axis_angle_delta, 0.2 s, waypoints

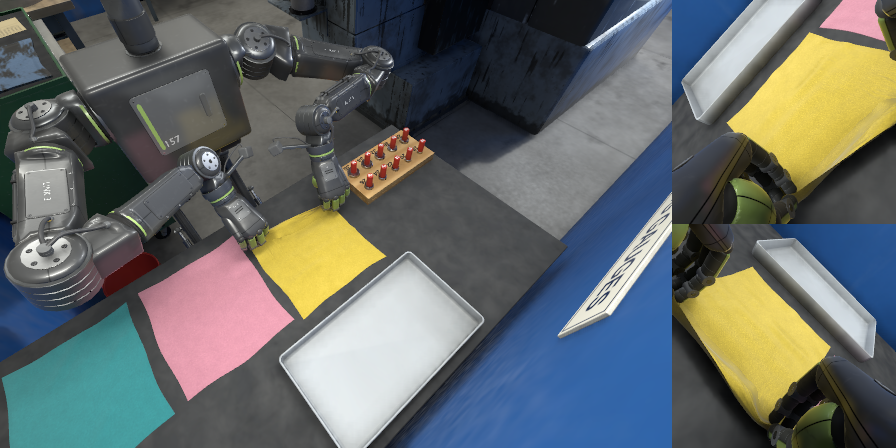R 309 -4 37, -5 0 -100, 98 18 -5, 0, tips 16 39 124, 21 51 125, 5 48 126, -12 47 122, -27 49 109. L 330 188 35, -18 4 -98, -95 23 18, 0, tips 16 -43 122, 20 -57 125, 4 -54 124, -13 -52 121, -28 -54 109. Base. Camera 755 -117 705, -44 35 -83, 64 77 -1

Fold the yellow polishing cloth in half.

right position: 0.0 -0.1 0.0; rotation: -0.55 0.41 0.73 0.1; thumb: 0.0 1.0 -0.4; index: -0.1 -0.5 -0.2; middle: 0.0 -0.1 -0.2; ring: 0.0 0.4 0.1; little: -0.1 0.3 0.1
left position: 0.0 0.0 0.0; thumb: 0.0 -0.4 -0.2; index: 0.0 0.4 -0.2; middle: 0.0 -0.1 0.0; ring: 0.0 -0.3 0.1; little: 0.0 -0.3 0.1
base: 0.0 0.0 0.0
